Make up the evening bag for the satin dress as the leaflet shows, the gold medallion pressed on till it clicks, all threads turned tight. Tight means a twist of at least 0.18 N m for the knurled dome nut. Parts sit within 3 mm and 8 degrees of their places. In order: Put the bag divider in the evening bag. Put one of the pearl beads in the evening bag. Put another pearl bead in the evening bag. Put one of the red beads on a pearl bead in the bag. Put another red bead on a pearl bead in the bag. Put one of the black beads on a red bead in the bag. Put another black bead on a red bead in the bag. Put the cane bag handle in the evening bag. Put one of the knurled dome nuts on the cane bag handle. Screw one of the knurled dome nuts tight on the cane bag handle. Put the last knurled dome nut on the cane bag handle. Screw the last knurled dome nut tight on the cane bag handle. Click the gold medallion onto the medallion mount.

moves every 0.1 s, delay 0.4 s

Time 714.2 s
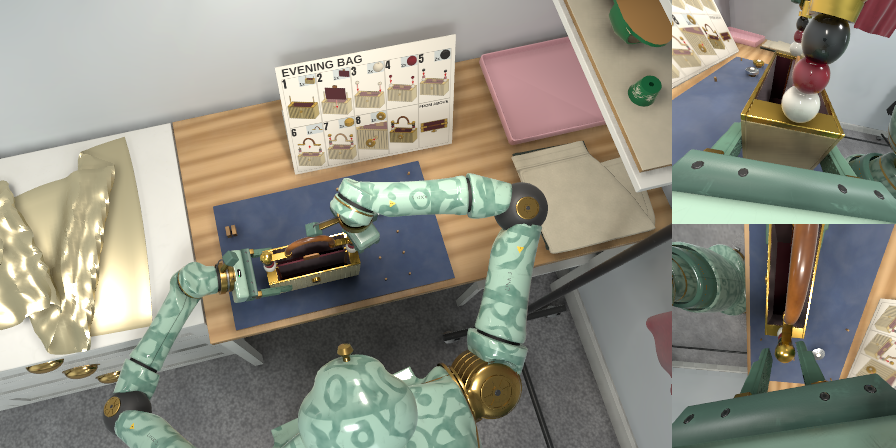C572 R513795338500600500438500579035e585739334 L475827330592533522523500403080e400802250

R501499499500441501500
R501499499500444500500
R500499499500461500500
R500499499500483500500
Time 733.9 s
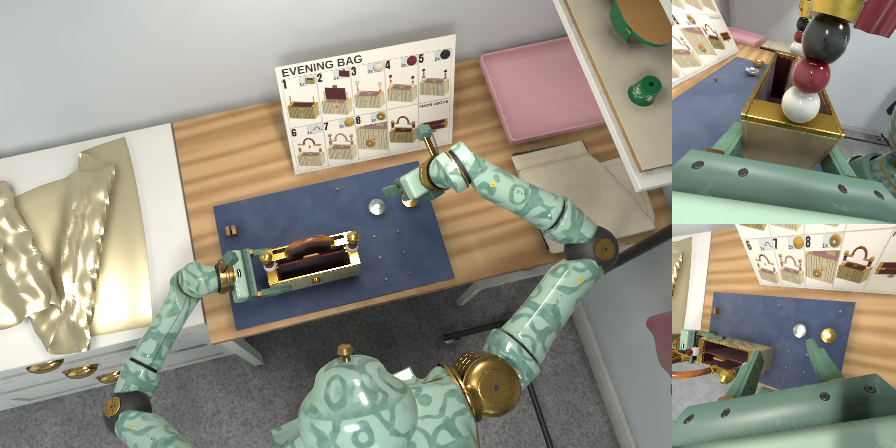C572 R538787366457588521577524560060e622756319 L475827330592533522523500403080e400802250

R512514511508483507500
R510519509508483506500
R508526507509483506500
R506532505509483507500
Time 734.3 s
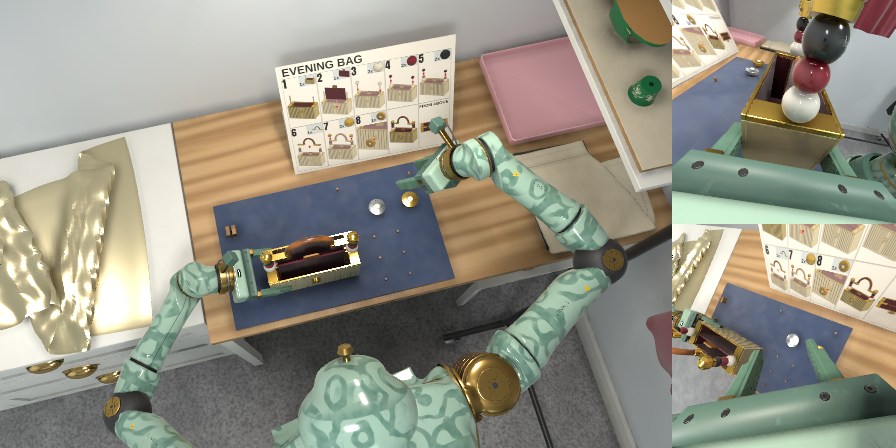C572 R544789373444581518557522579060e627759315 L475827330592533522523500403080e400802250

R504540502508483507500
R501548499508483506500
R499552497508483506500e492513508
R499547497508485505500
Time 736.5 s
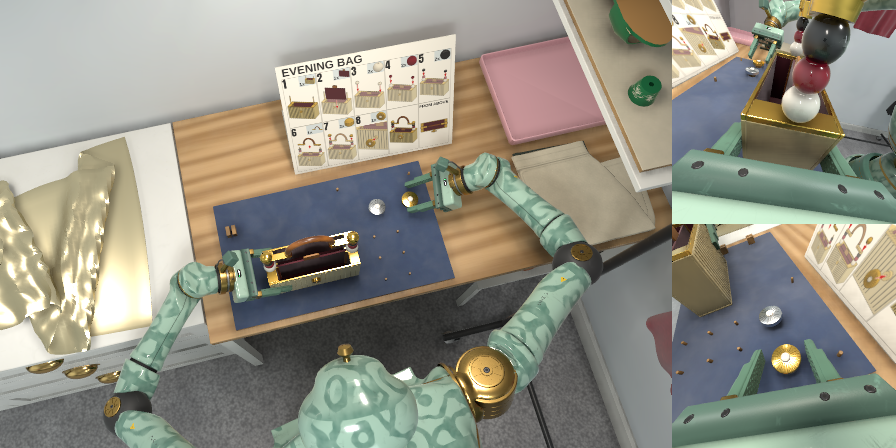C572 R549836377422563496495500600056e623775318 L475827330592533522523500403080e400802250

R500499499500500500460
R500499500500500500460
R500499500500500500460
hold
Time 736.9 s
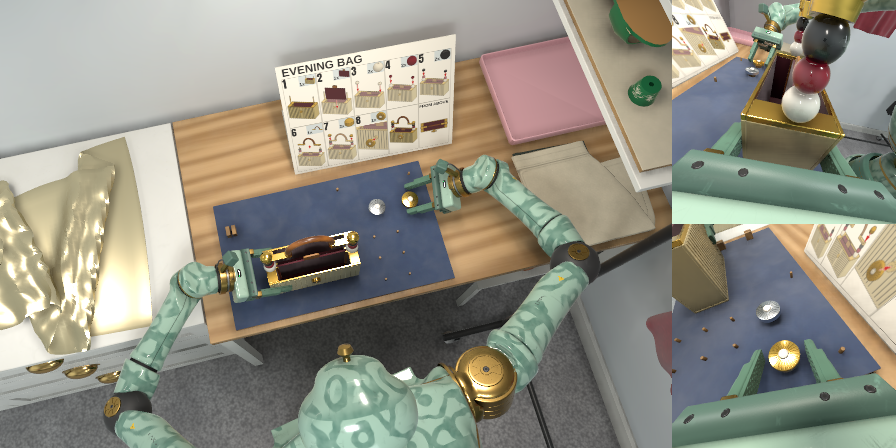C572 R549838377422563497495500600056e622777318 L475827330592533522523500403080e400802250

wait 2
R500489499
R500479497501499499500
R497472491504495496500
R493471484507491493500
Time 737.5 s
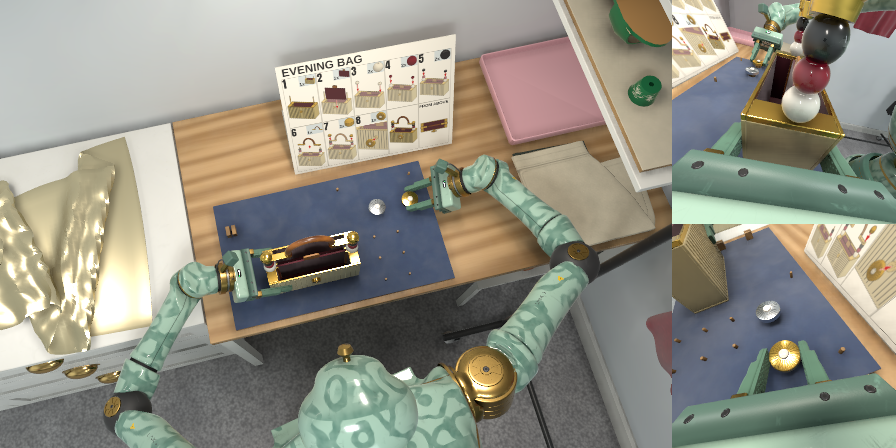C572 R549838377422563496495500600040e622777318 L475827330592533522523500403080e400802250

R490474480509489491500
R489479478509488490500
R489483477509487490500
R489484478510487489500
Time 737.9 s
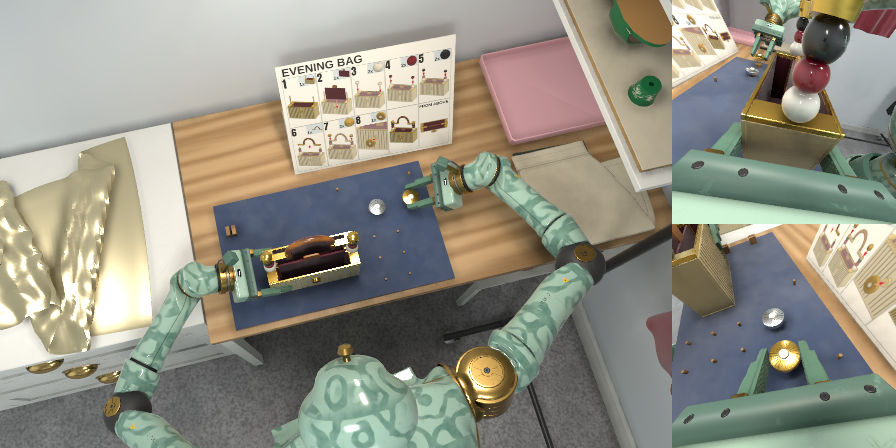C572 R548831375424565496493498600040e624773317 L475827330592533522523500403080e400802250

R489483478510487489500
R489483478510487489500
R489483478509487490500
R489483478509487490500
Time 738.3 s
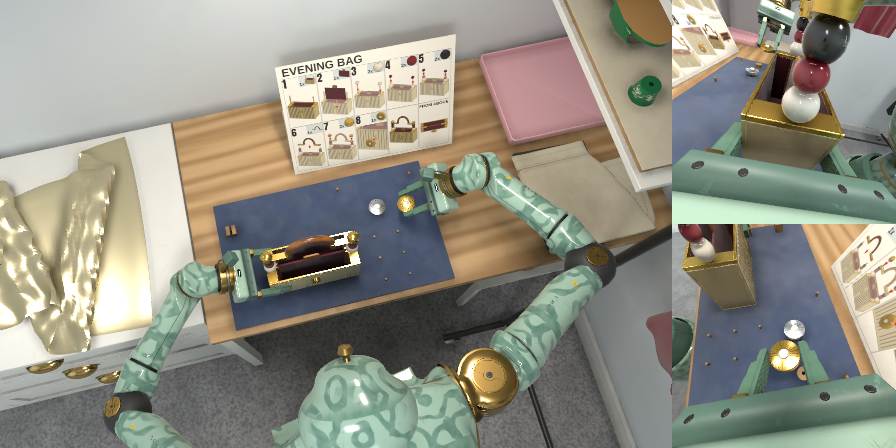C572 R544822367435576494475487596040e626769316 L475827330592533522523500403080e400802250

R490484478509487489500e492487508
R489484478510486489500
R489485478510487489500
R489487478510487489500
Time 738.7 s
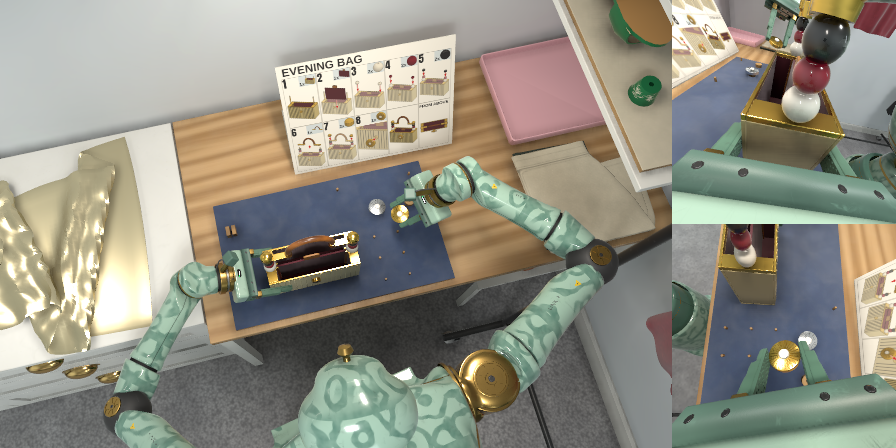C572 R539815358449586495455479587040e625765317 L475827330592533522523500403080e400802250

R489489477510487489500
R489490476509487489500
R489492476509487490500
R488494476510487490500
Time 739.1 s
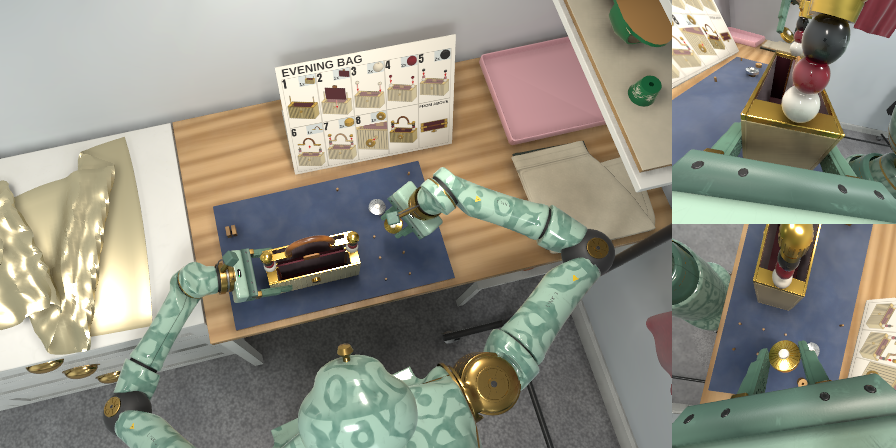C572 R535809349463593499437476573040e621760320 L475827330592533522523500403080e400802250

R488496475510488489500
R488497475510488489500
R487499477509487489500
R485500479509487490500
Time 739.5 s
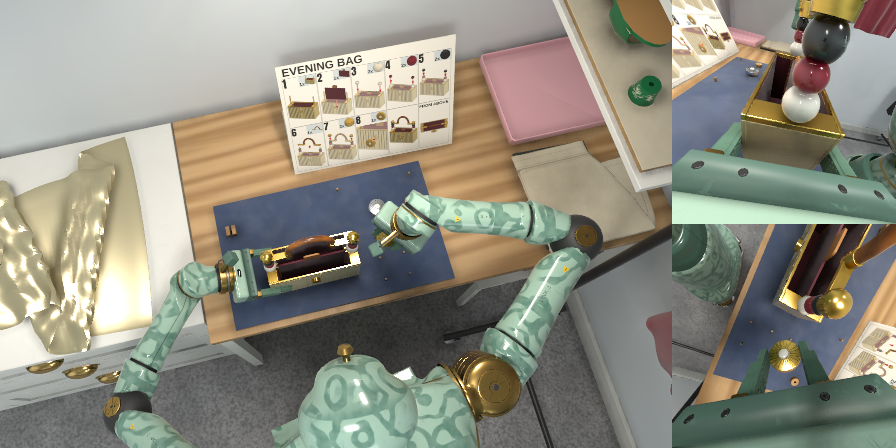C572 R530805339478597508420478556040e614755325 L475827330592533522523500403080e400802250

R482501481510487490500
R480502483510487490500
R481504484510487489500
R482505484510488489500
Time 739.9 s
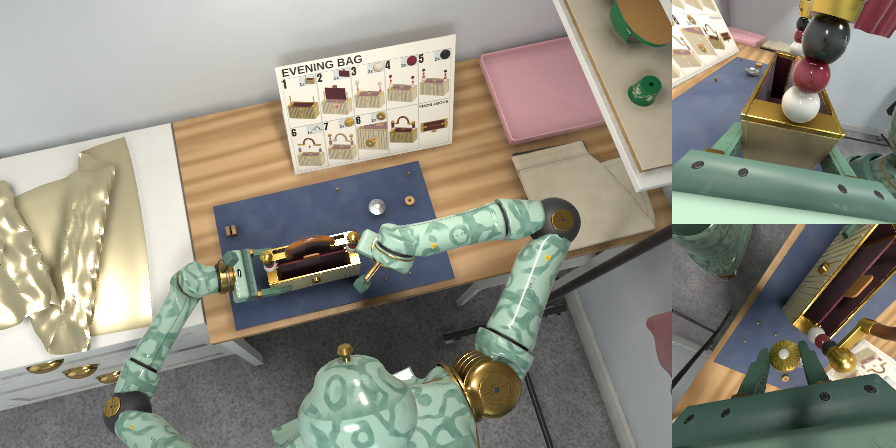C572 R525804329491598519409484538040e601748332 L475827330592533522523500403080e400802250

R481507486510487490500
R479508489509487490500
R477509492509487490500
R474509494510487490500
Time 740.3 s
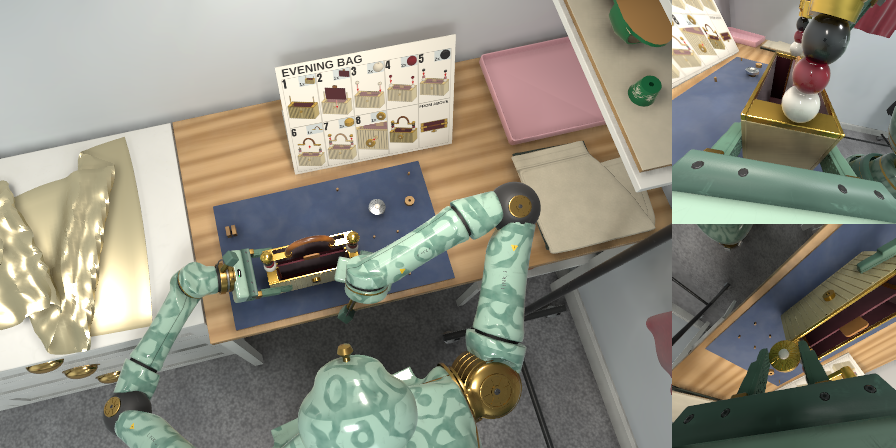C572 R517805322501595532402495519040e580740336 L475827330592533522523500403080e400802250

R473509495510487490500
R473509495510487490500
R475509495510488490500
R477508495509489491500
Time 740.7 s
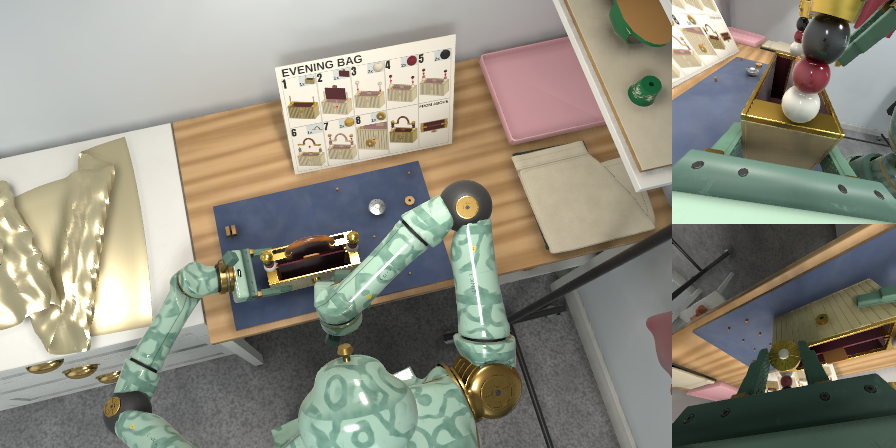C572 R508809318508588546400509500040e557735334 L475827330592533522523500403080e400802250

R482506496507491493500
R487504498504494496500
R494501499502497498500
hold
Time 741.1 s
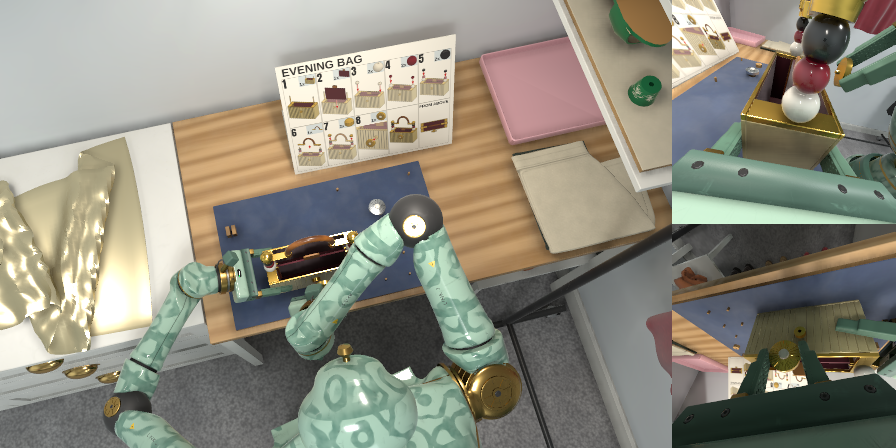C572 R497813316512579560404526485040e536733325 L475827330592533522523500403080e400802250

hold
hold
hold
R500500499
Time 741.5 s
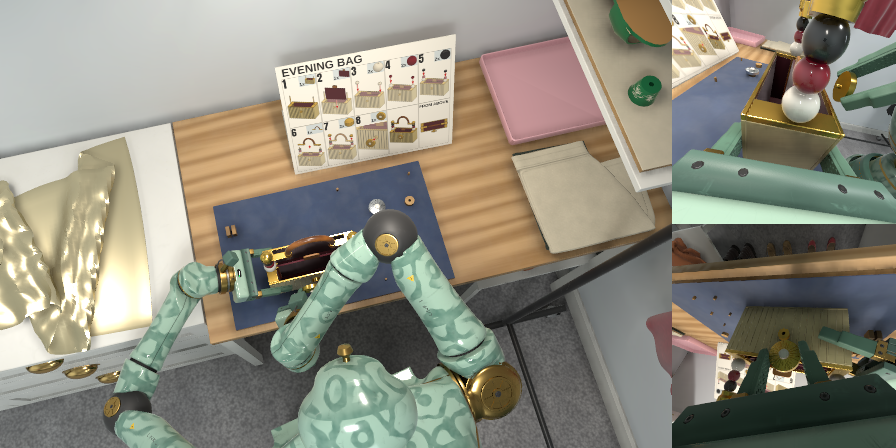C572 R491815315512573567408534479040e527733320 L475827330592533522523500403080e400802250

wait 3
R503508500
R506517501
R508523502
R508523503
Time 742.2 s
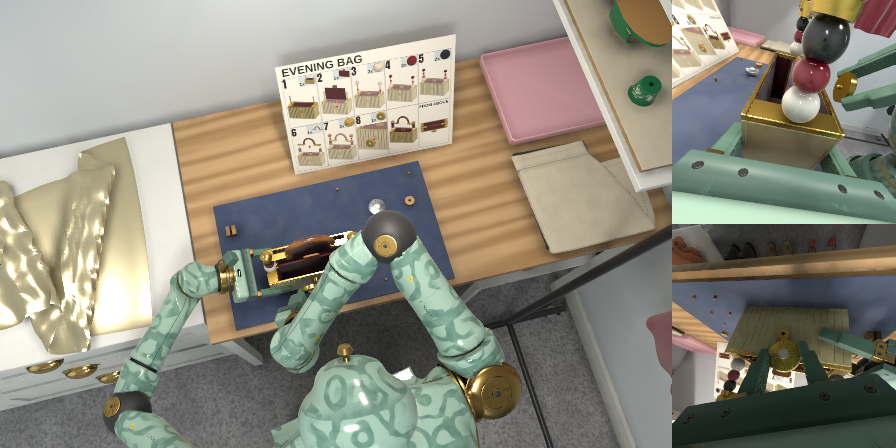C572 R491815315512573567408534478040e527733320 L475827330592533522523500403080e400802250

R505517505
R502510506
R500504506
R500500505
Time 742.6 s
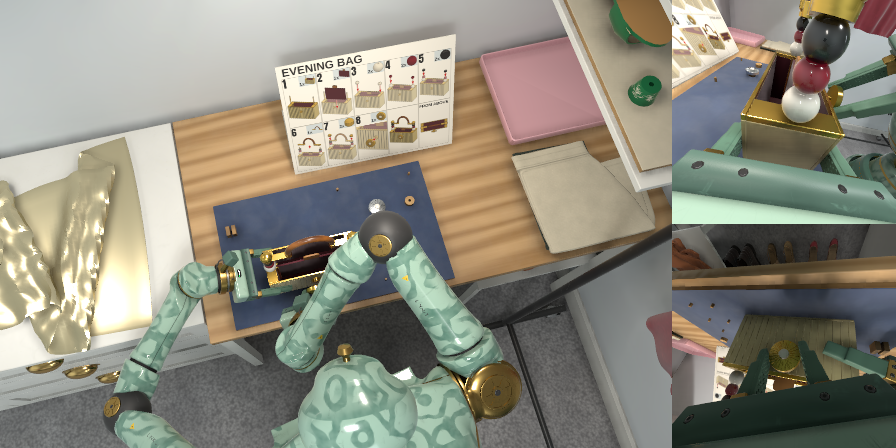C572 R493823316512573567409534479040e525737321 L475827330592533522523500403080e400802250

R499499505e505503505
R499499506e505504505
R499500509e505502504
R498500511e505499503
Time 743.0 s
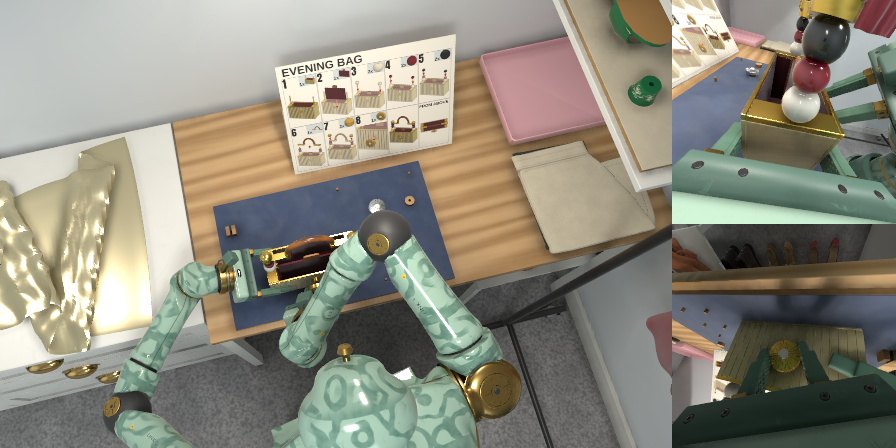C572 R494827319512573567408534478040e526740322 L475827330592533522523500403080e400802250

R497500514
R497500515
R497500512
hold
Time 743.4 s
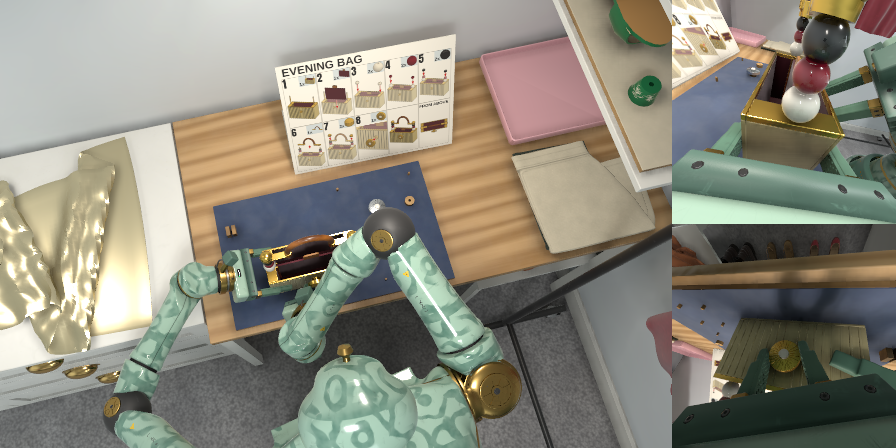C572 R494827321512574567409534478040e527741324 L475827330591533523524500403080e400802250

R499500504
R500500499
R502500495
R502500492
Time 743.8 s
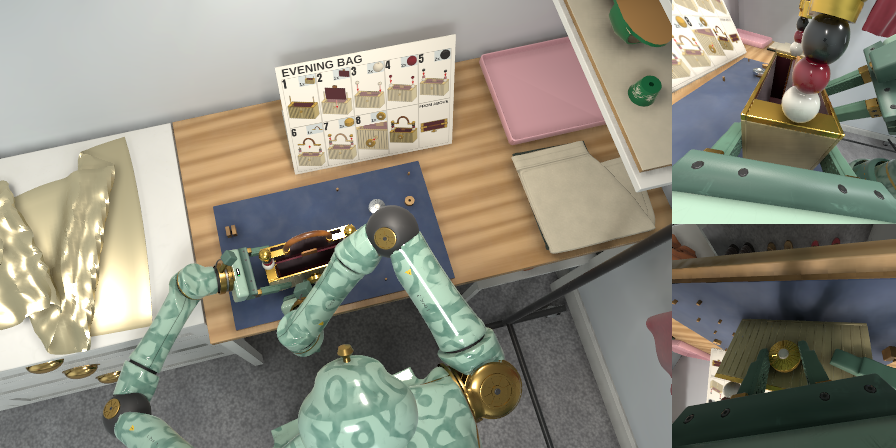C572 R493827323512574566409535478040e529741325 L474827332591533527528500404080e400802249

R502500490
R502500490
R502500492
hold
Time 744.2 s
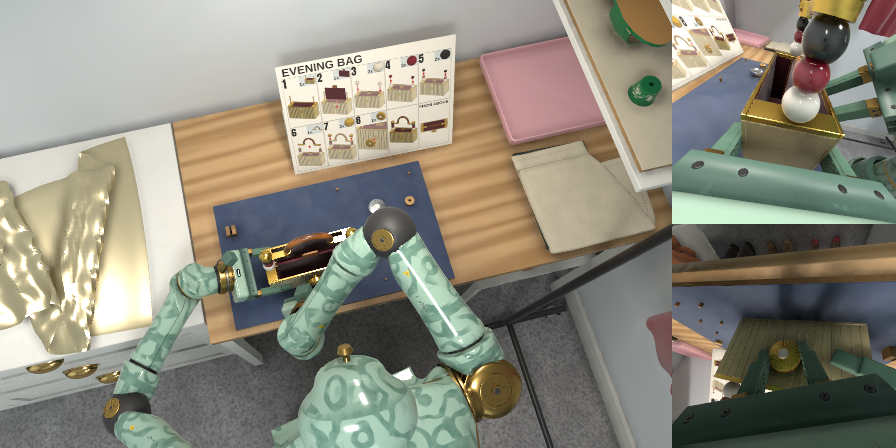C572 R494827322512573567408534479040e528741324 L475827330591533524526501403080e400802249

hold
R500499499500500500500 L500499499500500500500
hold
hold
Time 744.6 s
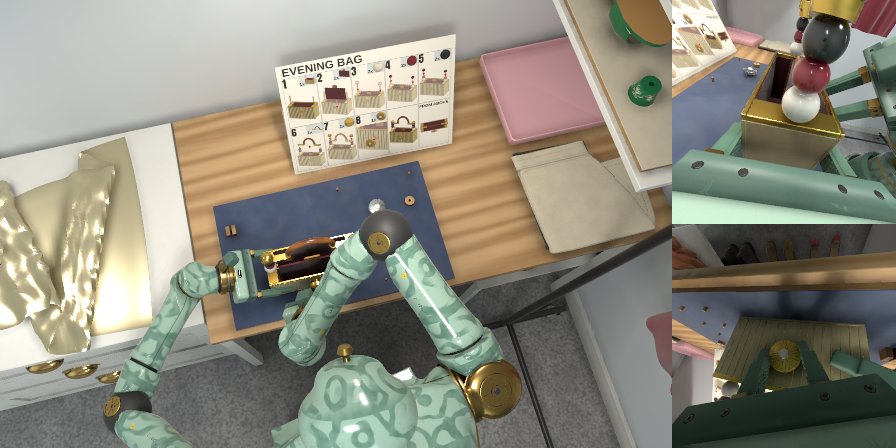C572 R494827319512573568408534479040e526741323 L476827329592533521522500402080e401802250

hold
R500499500500500500522 L501499500500500500524
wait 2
R501500499
L499500499
R500495493499500500500 L493498499500499500500
R499487486 L486495498
